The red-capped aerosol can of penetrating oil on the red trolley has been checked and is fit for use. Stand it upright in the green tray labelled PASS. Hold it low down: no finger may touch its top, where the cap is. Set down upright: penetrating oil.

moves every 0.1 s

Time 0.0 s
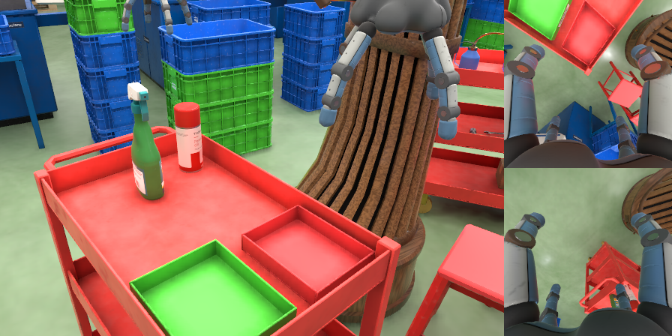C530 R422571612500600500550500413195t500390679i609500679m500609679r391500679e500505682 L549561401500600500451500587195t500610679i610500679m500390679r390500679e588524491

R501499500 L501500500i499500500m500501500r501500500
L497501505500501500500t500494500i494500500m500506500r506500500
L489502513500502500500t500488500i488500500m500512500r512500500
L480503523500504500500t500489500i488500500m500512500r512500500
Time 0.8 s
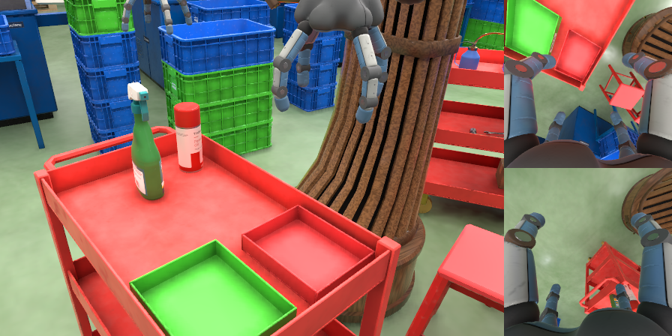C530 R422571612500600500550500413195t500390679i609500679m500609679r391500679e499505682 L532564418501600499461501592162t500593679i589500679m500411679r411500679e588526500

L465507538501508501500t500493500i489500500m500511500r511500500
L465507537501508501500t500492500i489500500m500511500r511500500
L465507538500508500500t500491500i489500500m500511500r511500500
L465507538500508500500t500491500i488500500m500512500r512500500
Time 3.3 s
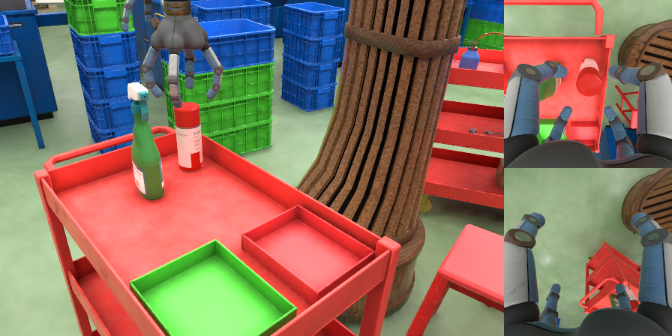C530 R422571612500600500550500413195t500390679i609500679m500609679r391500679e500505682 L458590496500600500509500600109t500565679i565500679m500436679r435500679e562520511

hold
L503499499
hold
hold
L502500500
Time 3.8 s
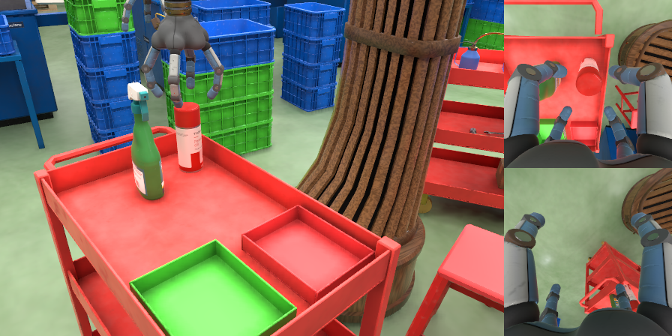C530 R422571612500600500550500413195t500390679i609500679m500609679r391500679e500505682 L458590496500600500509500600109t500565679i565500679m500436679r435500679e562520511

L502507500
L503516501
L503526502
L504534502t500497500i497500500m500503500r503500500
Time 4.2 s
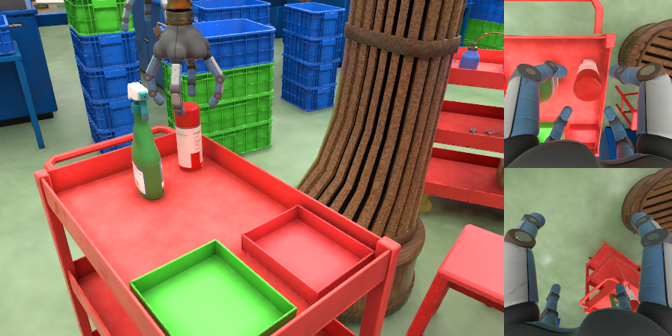C530 R422571612500600500550500413195t500390679i609500679m500609679r391500679e500505682 L459597497500600500509500600109t500565679i565500679m500436679r435500679e562520511

L503537501t500491500i492500500m500508500r508500500
L502537500t500488500i488500500m500512500r512500500
L501535500t500497499i496500499m500504499r504500499
L501531500t500489497i483500496m500517496r517500496
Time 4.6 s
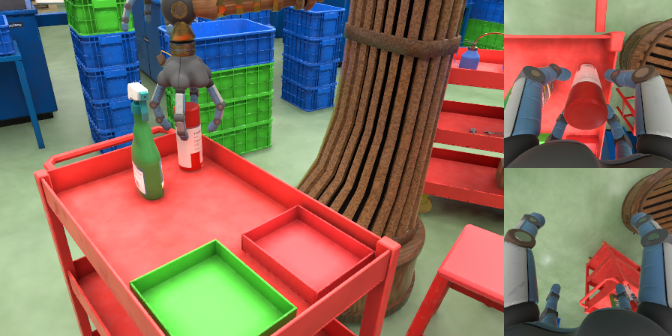C530 R422571612500600500550500413195t500390679i609500679m500609679r391500679e500505682 L459614497501600500509500600090t500555679i556500679m500445679r444500679e560519511

L501524499t500497500i496500500m500503500r504500500
L502517499t500495499i493500499m500506499r507500499
L502509500t500488497i485500496m500515496r515500496
L501503500t500497501i498500501m500502501r502500501
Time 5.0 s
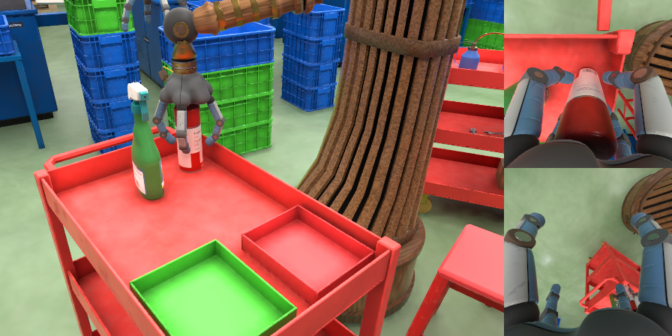C530 R422571612500600500550500413195t500390679i609500679m500609679r391500679e500505682 L459623497500600500509500600074t500548677i546500677m500454677r454500677e557518511

Lt500499502i500500502m500500502r500500502
L501500500t500501503i507500503m500492503r493500503
Lt500497501i505500501
Lt500495500
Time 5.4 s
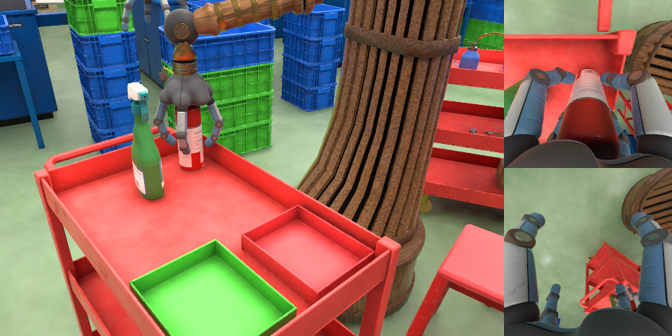C530 R422571612500600500550500413195t500390679i609500679m500609679r391500679e500505682 L459623497500600500509500600072t500544679i548500679m500452679r453500679e557518511

Lt500494500
Lt500494500
Lt500497499i496500499m500504499r504500499
Lt500489494i482500494m500518494r518500494
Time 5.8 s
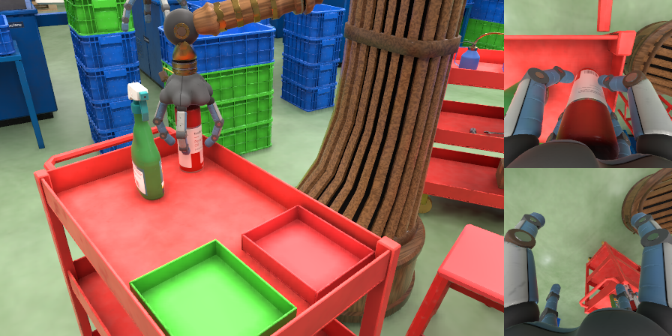C530 R422571612500600500550500413195t500390679i609500679m500609679r391500679e500505682 L459623497500600500509500600068t500539679i549500679m500451679r453500679e557518511

Lt500481490i469500488m500530488r530500488
Lt500478489i468500485m500532485r532500485
Li473500488m500531486r527500487
hold
L501497500
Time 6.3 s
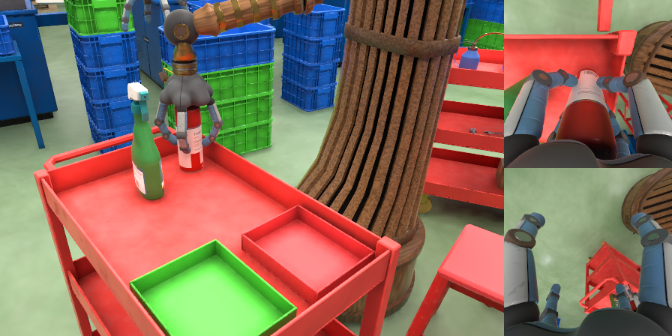C530 R422571612500600500550500413195t500390679i609500679m500609679r391500679e500505682 L459623497500600500509500600059t500536677i540500676m500457677r461500676e557518511

hold
Li474499488
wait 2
L501490499
L502480498
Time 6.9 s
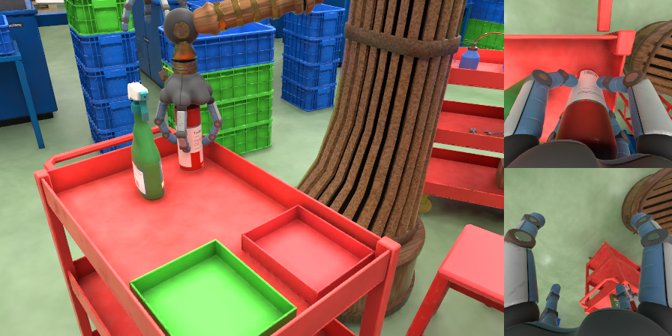C530 R421571612500600500550500413195t500390679i609500679m500609679r391500679e500505682 L459622497500600500509500600059t500536677i540500676m500457677r461500676e558518511

L505471494
L511468487
L518476473
L525490462
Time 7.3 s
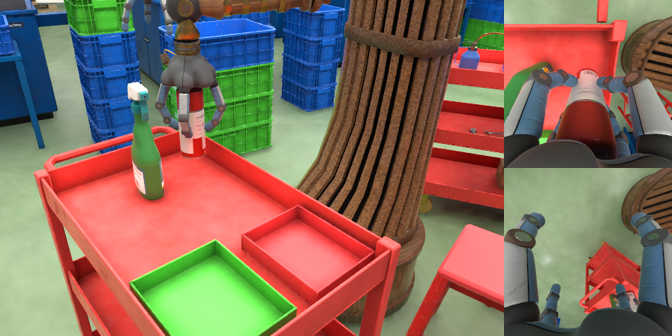C530 R422571612500600500550500413195t500390679i609500679m500609679r391500679e500505682 L463610491499600500509500600059t500536677i540500676m500457677r461500676e565521511

L527497456
L525499454
L521499453
L518499453e500497483
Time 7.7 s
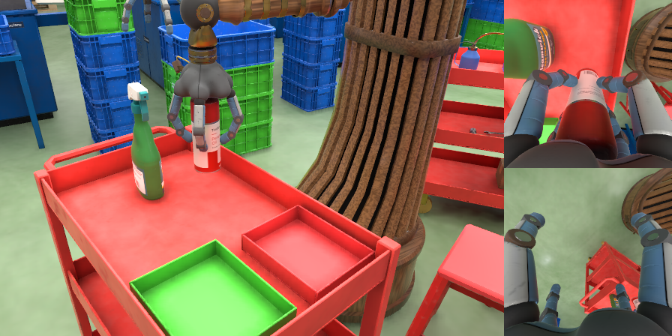C530 R422571612500600500550500413195t500390679i609500679m500609679r391500679e500505682 L474610470499600500509500600059t500536677i540500676m500457677r461500676e571523507

L515498451
L513498450
L510498450
L508498450
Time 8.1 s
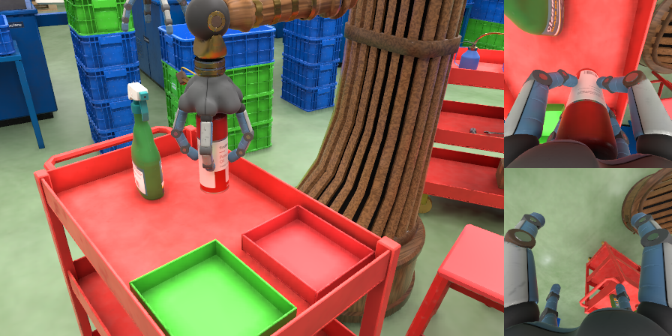C530 R422571612500600500550500413195t500390679i609500679m500609679r391500679e500505682 L479610448500600500509500600059t500536677i540500676m500457677r461500676e569520498

L507498450
L506498452
L506497457
L506497465
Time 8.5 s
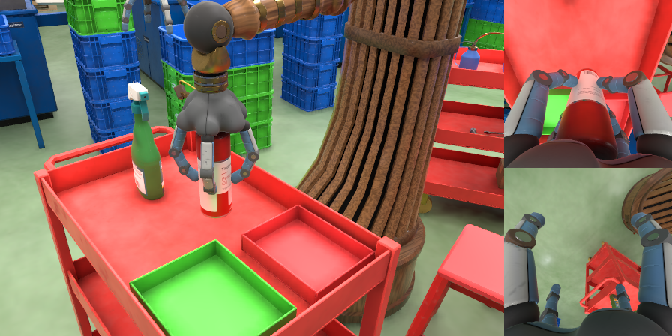C530 R421571612500600500550500413195t500390679i609500679m500609679r391500679e500505682 L481610429500600501509499600059t500536677i540500676m500457677r461500676e563515488

L504497475
L503498484
L502498492
hold
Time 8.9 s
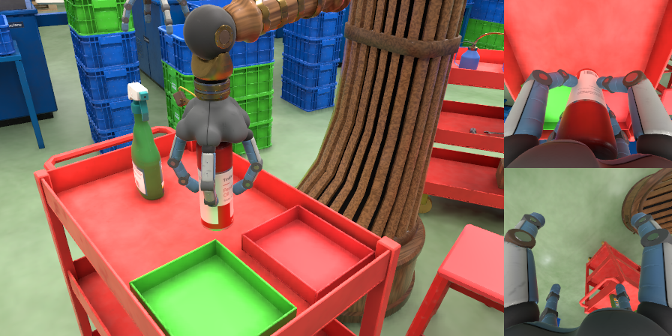C530 R422571612500600500550500413195t500390679i609500679m500609679r391500679e500505682 L482610419500600500509500600059t500536677i540500676m500457677r461500676e561511483

hold
L502499501
hold
Lt500480491m499531486
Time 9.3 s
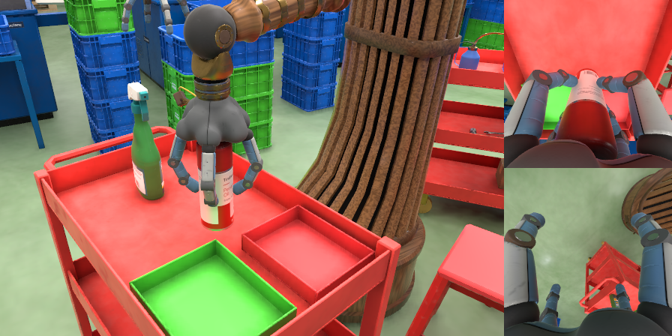C530 R422571612500600500550500413195t500390679i609500679m500609679r391500679e500505682 L482610419500600500509500600059t500536677i540500676m500457677r461500676e561512483

hold
L501499500
hold
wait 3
Le498501497
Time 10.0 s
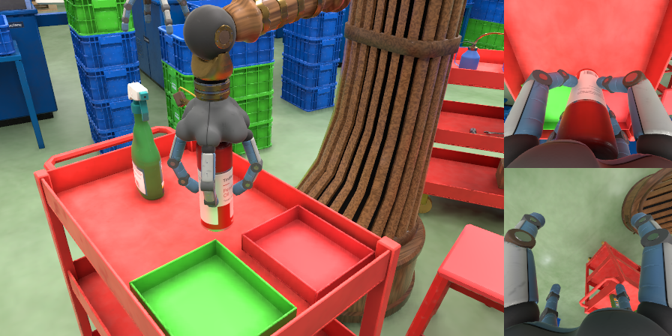C530 R422571612500600500550500413195t500390679i609500679m500609679r391500679e500505682 L482610419500600500509500600058t500536677i540500676m500457677r461500676e561512483

Re496504499 Le500505498
R502498500e495506500 L502497500e500508499
Re495508500 Le499510500
Re494510500 Le499513500
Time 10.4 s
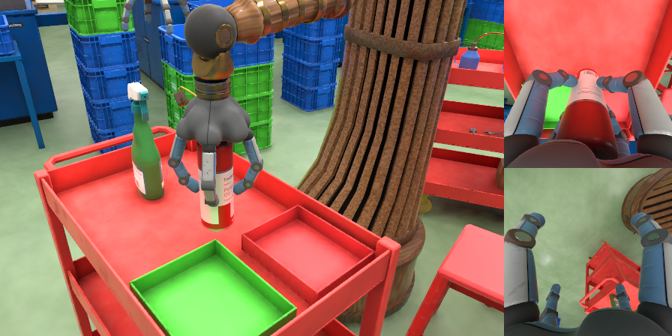C530 R422571612500600500550500413195t500390679i609500679m500609679r391500679e499508682 L482610419500600500509500600058t500536677i540500676m500457677r461500676e562516483

Re493511501 Le499515499
R501498500e492512501 Le499517499
Re492514500 Le499518499
Re492514500 Le499519499
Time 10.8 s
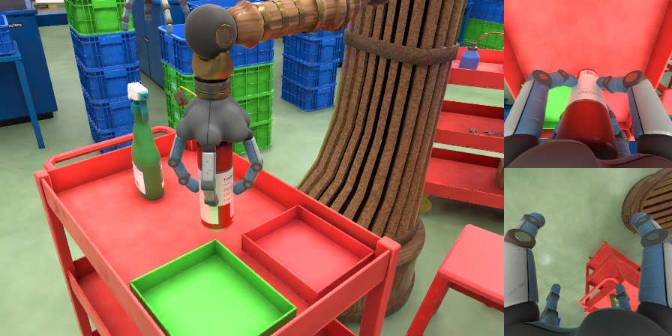C530 R422571612500600500550500413195t500390679i609500679m500609679r391500679e497513683 L482610419500600500509500600058t500536677i540500676m500457677r461500676e563525484

Re491514500 Le498518498
Re491514500 Le498518498
Re491514500 Le497518498
Re490514500 Le497518498
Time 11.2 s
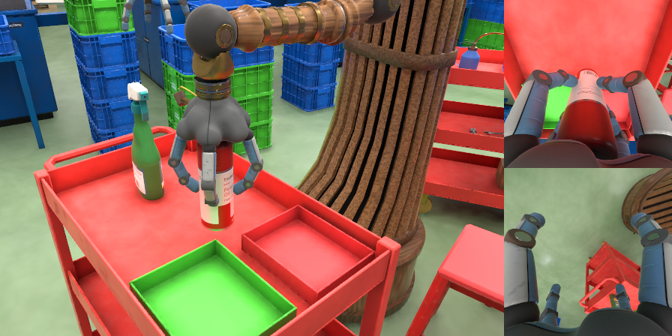C530 R422571612500600500550500413195t500390679i609500679m500609679r391500679e495520684 L482610419500600500509500600058t500536677i540500676m500457677r461500676e564534485

R501499500e490514500 Le497518497
Re490514500 L501499500e497518497
Re490513500 Le496517497
Re491511499 Le496514497
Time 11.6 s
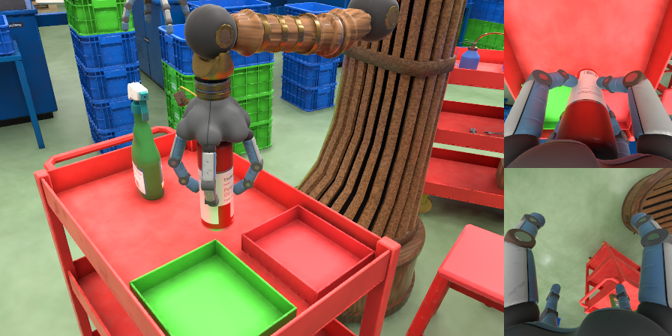C530 R422571612500600500550500413195t500390679i609500679m500609679r391500679e492527685 L482610419500600500509500600058t500536677i540500676m500457677r461500676e564543485

R501500500e492509499 Le496511497
Re494507499 L501499500e496508497
Re495506499 Le497506497
L501499500
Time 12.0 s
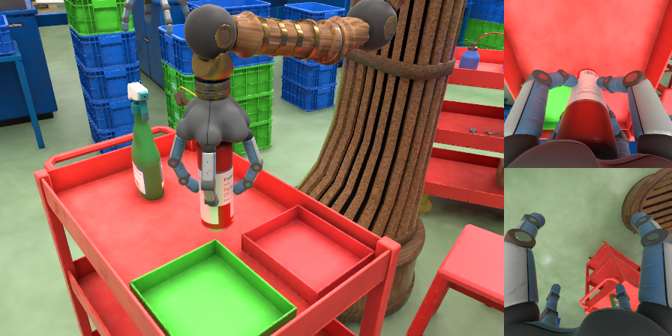C530 R422571612500600500550500413195t500390679i609500679m500609679r391500679e490530686 L482610419500600500509500600058t500536677i540500676m500457677r461500676e564548485

hold
hold
hold
hold
L503499489
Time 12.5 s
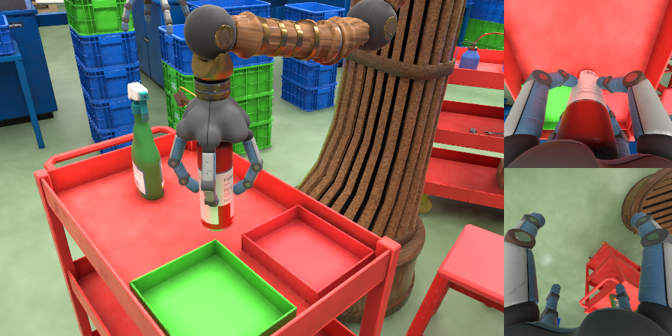C530 R422571612500600500550500413195t500390679i609500679m500609679r391500679e490530685 L482610419500600500509500600058t500536677i540500676m500457677r461500676e564548484

L504499477
L506498465
L508498457
L508498453
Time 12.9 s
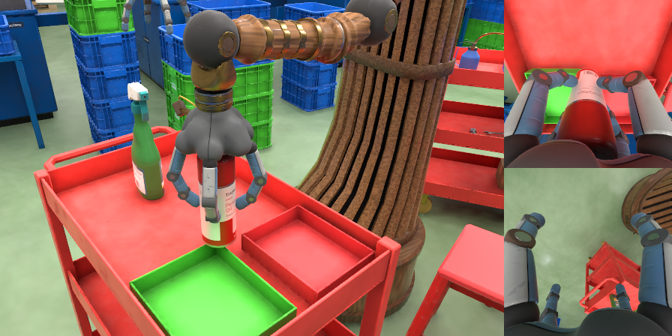C530 R422571612500600500550500413195t500390679i609500679m500609679r391500679e490530685 L484610405500600500509500600058t500536677i540500676m500457677r461500676e561543476

L509498452
L509498452
L508500454
L506510463
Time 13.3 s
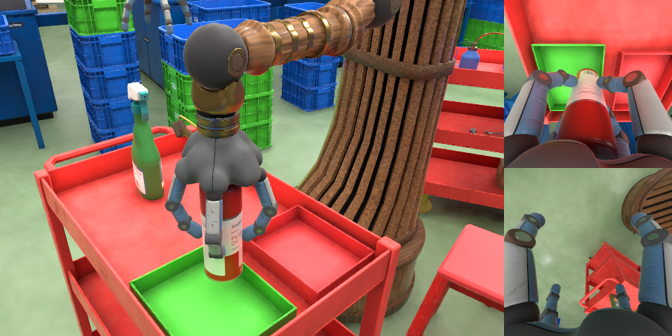C530 R422571612500600500550500413195t500390679i609500679m500609679r391500679e490530686 L487611383500600501509499600058t500536677i540500676m500457677r461500676e556530461

L504519476
L503520489
L502515498
L501511502e495494496
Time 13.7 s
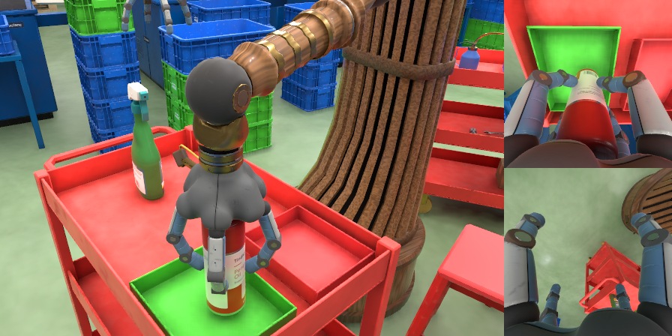C530 R422571612500600500550500413195t500390679i609500679m500609679r391500679e490530686 L488620376500600501509499600058t500536677i540500676m500457677r461500676e552521454

L501509502e495493495
Le495493496
L501499501
hold
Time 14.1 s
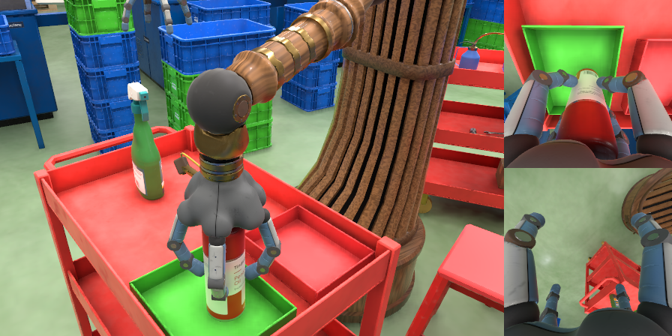C530 R422571612500600500550500413195t500390679i609500679m500609679r391500679e490531686 L488622376500600500509500600058t500536677i540500676m500457677r461500676e552520454

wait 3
Li475500489m500532485
hold
L501498502
hold
hold
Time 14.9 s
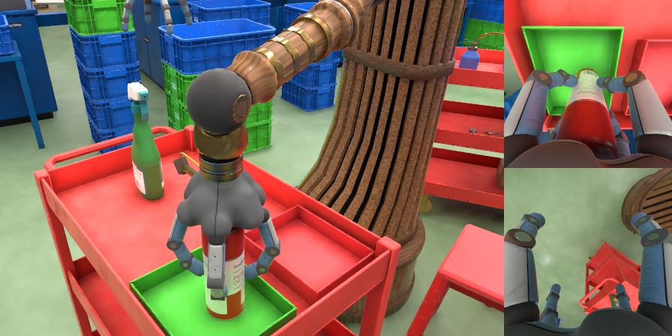C530 R422571612500600500550500413195t500390679i609500679m500609679r391500679e490531686 L488622377500600500509500600058t500536677i540500676m500457677r461500676e552521454

hold
L502499501t500490496i487500496m500517494r514500495
L502500501t500501500i499500500m500501500r501500500
Li501500500m500499500r499500500
Lt500501500i501500500m500499500r499500500
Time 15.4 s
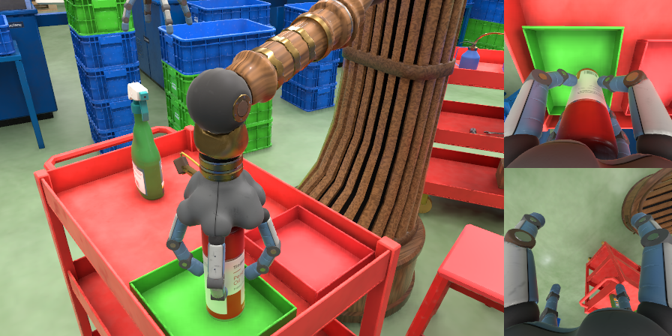C530 R422571612500600500550500413195t500390679i609500679m500609679r391500679e490531686 L488622377500600500509500600062t500538678i542501677m500456677r459500677e552520454

Lt500501500i501500500m500498500r498500500
L502499501t500502500i502500500m500498500r498500500
L502489501t500513501i511500501m500490501r489500501
L502477501t500519501i518499502m500484501r483500502
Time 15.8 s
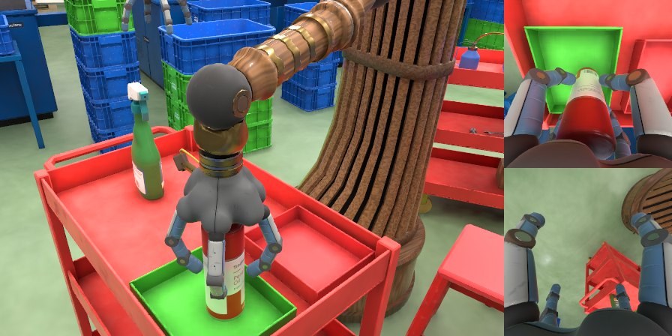C530 R422571612500600500550500413195t500390679i609500679m500609679r391500679e490531685 L488621377500600500509500600070t500542678i545501677m500452677r456500677e552522455

L502464502t500522501i521499502m500480501r479500502
L502453501t500515500
L501448501i507500500m500493500
L501447501m500500501
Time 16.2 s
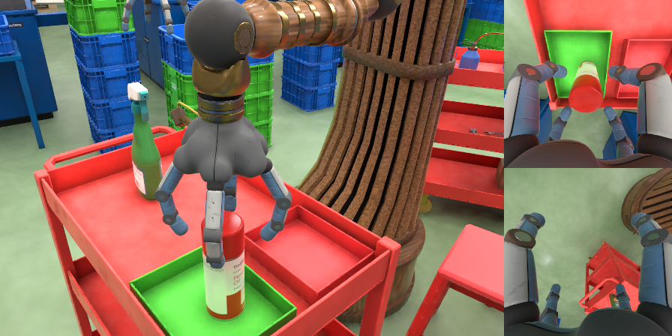C530 R422571612500600500550500413195t500390679i609500679m500609679r391500679e490531686 L488599377499600499509501600111t500564679i565500679m500434678r436500679e556528458

L505450505m500501500
L510453511
L515462517
L517473519
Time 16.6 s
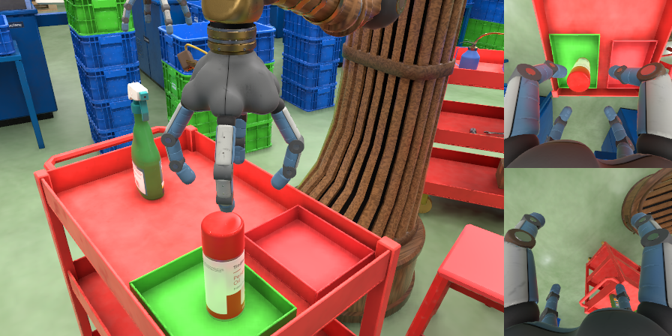C530 R422571612500600500550500413195t500390679i609500679m500609679r391500679e490531685 L493580383499600499509501600110t500565679i565500679m500435679r435500679e558532461

L515482516
L510489511
L506495505
hold
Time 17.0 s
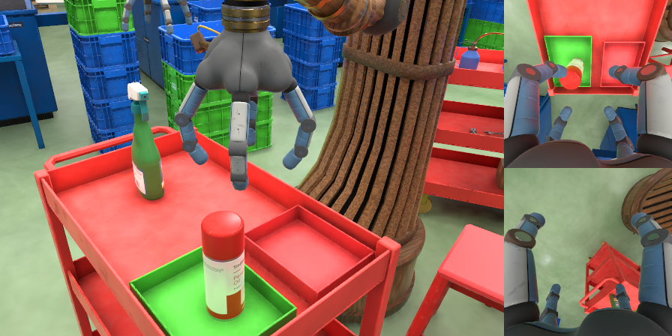C530 R422571612500600500550500413195t500390679i609500679m500609679r391500679e490531685 L496576387499600499509501600110t500565679i565500679m500435679r435500679e561536464

L501499500
hold
hold
hold
